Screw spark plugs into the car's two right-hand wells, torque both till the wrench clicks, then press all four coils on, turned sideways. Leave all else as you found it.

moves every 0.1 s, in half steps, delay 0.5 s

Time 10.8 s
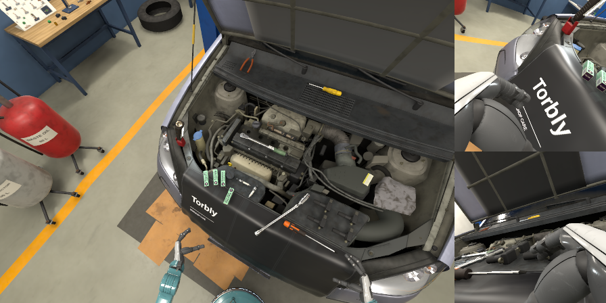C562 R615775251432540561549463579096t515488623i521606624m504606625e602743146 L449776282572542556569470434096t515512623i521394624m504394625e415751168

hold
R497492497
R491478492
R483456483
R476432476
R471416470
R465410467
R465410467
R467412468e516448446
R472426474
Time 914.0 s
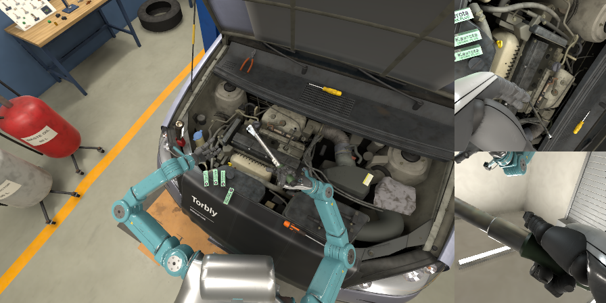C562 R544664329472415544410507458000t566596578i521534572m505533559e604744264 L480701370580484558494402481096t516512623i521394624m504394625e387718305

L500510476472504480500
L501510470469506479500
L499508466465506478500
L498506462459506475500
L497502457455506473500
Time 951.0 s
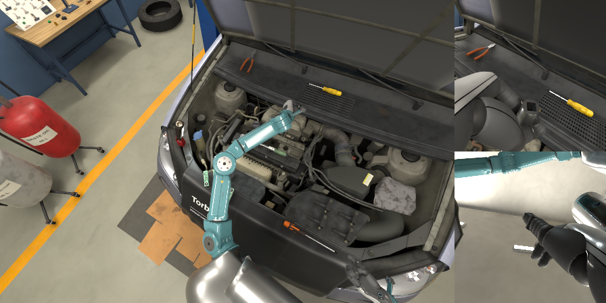C562 R601677251505415552402506519000t565596580i523580605m505584611e611759164 L582704416580556521530492405000t512452621i521456623m503450624e491693343

hold
hold
L500492494
L501484486t510467479
L505476475500502500500
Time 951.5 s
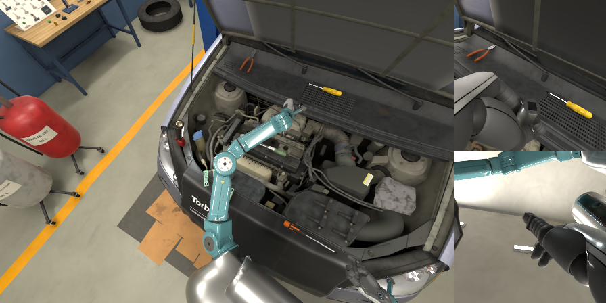C562 R601677251505415552402506519000t565596580i523580605m505584611e611759164 L582702416580556521531492405000t512452621i521456623m503450624e492693342

L505474466
L507472454498506501500
L510472441498510501500
L512474429497514500500
L512478420496518501500
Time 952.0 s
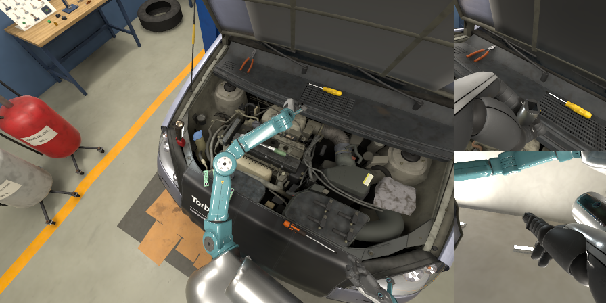C562 R601677251505415552402506519000t565596580i523580605m505584611e611759164 L582701414580556521531492405000t512452621i521456623m503450624e492692342

L516486415496524501500
L517494410496526501500
L517498410496528501500
L517500408494528502500
L517500408494528502500e490506504
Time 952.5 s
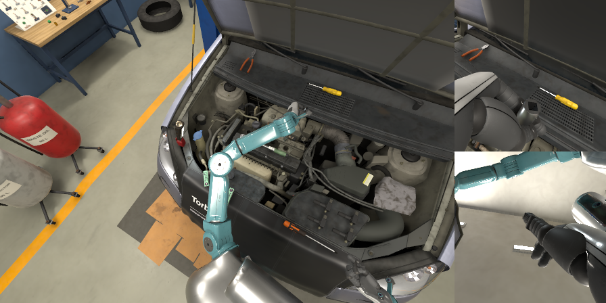C562 R601677251505415552402506519000t565596580i523580605m505584611e611759164 L584695401581556515524491403000t512452621i521456623m503450624e488688340

L519502409494528502500
L517504410494528502500
L517502410496528501500
L516502415496526501500
L515504420496522501500
